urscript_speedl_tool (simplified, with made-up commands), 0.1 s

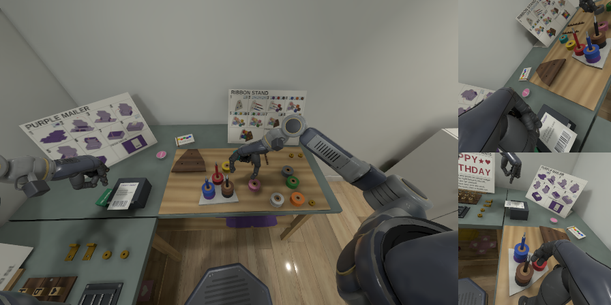R 52 462 328, -17 92 -36, -90 0 43, 62, tips 16 8 124, 24 85 125, 6 86 126, -10 41 62, -22 40 56. L -405 430 262, 1 100 0, -44 1 -90, 0, tips 21 -44 80, 18 -48 124, 6 -44 75, -10 -40 66, -23 -38 59. Base. Camera 640, 0 73 68, 100 0 0

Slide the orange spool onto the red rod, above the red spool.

right: speedl(in_tool([-0.112, -0.257, 0.022, -0.13, 0.02, 0.31]), a=5)
right: rq_move(90)
right: set_thumb([0.000, 0.000, 0.000])
right: set_index([0.000, 0.000, 0.000])
right: set_middle([0.000, 0.000, 0.000])
right: set_ring([0.000, 0.000, 0.000])
right: set_little([-0.001, -0.002, 0.013])
left: speedl(in_tool([0.003, -0.002, -0.001, 0.00, 0.00, 0.00]), a=5)
left: rq_move(255)
left: set_thumb([0.000, 0.000, 0.000])
left: set_index([0.000, 0.000, 0.000])
left: set_middle([0.000, 0.000, 0.000])
left: set_ring([0.000, 0.000, 0.000])
left: set_little([0.000, 0.000, 0.000])
set_base([0.000, 0.000, 0.00])
